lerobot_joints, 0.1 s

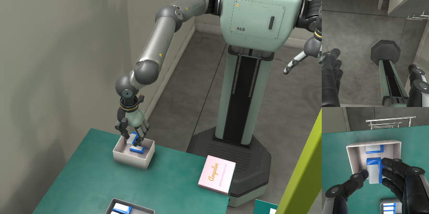R joints 105 12 -145 33 -72 51 22, 714 -322 111, -1 1 -100, -1 100 1, 24, tips 0 -22 144, 23 20 146, 0 19 146, -23 19 146. L joints 156 41 -124 123 -77 46 -108, 408 218 300, 0 0 -100, 0 -100 0, 126, tips 0 76 145, 23 -74 147, 0 -74 147, -23 -74 147. Torso joints 741. Camera 1443 33 991, -70 -24 -67, -32 95 0
{"right_j1.pos": 105.1, "right_j2.pos": 11.7, "right_j3.pos": -144.6, "right_j4.pos": 32.8, "right_j5.pos": -72.0, "right_j6.pos": 51.4, "right_j7.pos": 21.8, "right_grip.pos": 19, "right_thumb_x.pos": 0.0, "right_thumb_y.pos": -22.3, "right_thumb_z.pos": 144.3, "right_index_x.pos": 23.0, "right_index_y.pos": 20.1, "right_index_z.pos": 146.1, "right_middle_x.pos": 0.0, "right_middle_y.pos": 19.3, "right_middle_z.pos": 146.4, "right_ring_x.pos": -23.0, "right_ring_y.pos": 19.0, "right_ring_z.pos": 146.4, "left_j1.pos": 155.6, "left_j2.pos": 40.6, "left_j3.pos": -124.2, "left_j4.pos": 122.6, "left_j5.pos": -76.9, "left_j6.pos": 46.1, "left_j7.pos": -107.6, "left_grip.pos": 100, "left_thumb_x.pos": 0.0, "left_thumb_y.pos": 75.7, "left_thumb_z.pos": 144.9, "left_index_x.pos": 23.0, "left_index_y.pos": -74.1, "left_index_z.pos": 146.5, "left_middle_x.pos": 0.0, "left_middle_y.pos": -74.1, "left_middle_z.pos": 146.5, "left_ring_x.pos": -23.0, "left_ring_y.pos": -74.1, "left_ring_z.pos": 146.5, "t1.pos": 741.4}

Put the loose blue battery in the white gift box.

{"right_j1.pos": 105.1, "right_j2.pos": 11.5, "right_j3.pos": -144.7, "right_j4.pos": 32.7, "right_j5.pos": -72.2, "right_j6.pos": 51.1, "right_j7.pos": 22.0, "right_grip.pos": 7, "right_thumb_x.pos": 0.0, "right_thumb_y.pos": -15.6, "right_thumb_z.pos": 142.4, "right_index_x.pos": 23.0, "right_index_y.pos": 17.0, "right_index_z.pos": 145.3, "right_middle_x.pos": 0.0, "right_middle_y.pos": 15.1, "right_middle_z.pos": 145.4, "right_ring_x.pos": -23.0, "right_ring_y.pos": 15.0, "right_ring_z.pos": 145.3, "left_j1.pos": 155.5, "left_j2.pos": 40.6, "left_j3.pos": -124.2, "left_j4.pos": 122.6, "left_j5.pos": -76.9, "left_j6.pos": 46.1, "left_j7.pos": -107.6, "left_grip.pos": 100, "left_thumb_x.pos": 0.0, "left_thumb_y.pos": 75.7, "left_thumb_z.pos": 144.9, "left_index_x.pos": 23.0, "left_index_y.pos": -74.1, "left_index_z.pos": 146.5, "left_middle_x.pos": 0.0, "left_middle_y.pos": -74.1, "left_middle_z.pos": 146.5, "left_ring_x.pos": -23.0, "left_ring_y.pos": -74.1, "left_ring_z.pos": 146.5, "t1.pos": 741.3}
